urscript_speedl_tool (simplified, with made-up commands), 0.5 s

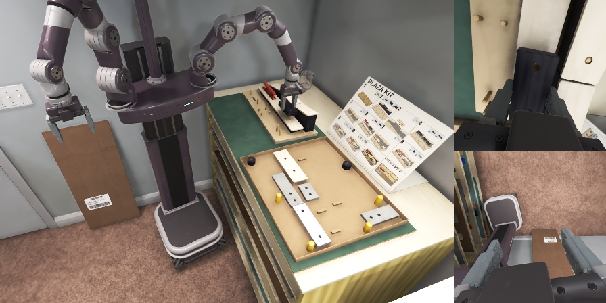R -526 568 747, 0 100 0, -88 0 -47, 94. L 304 796 1254, 0 100 -1, 96 1 28, 52. Base. Camera 919, -1 66 75, 100 2 0

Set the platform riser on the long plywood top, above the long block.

right: speedl(in_tool([-0.001, 0.001, 0.000, 0.00, 0.00, 0.00]), a=5)
right: rq_move(0)
left: speedl(in_tool([0.001, -0.001, 0.024, 0.00, 0.00, 0.00]), a=5)
left: rq_move(142)
set_base([0.000, 0.000, 0.000])
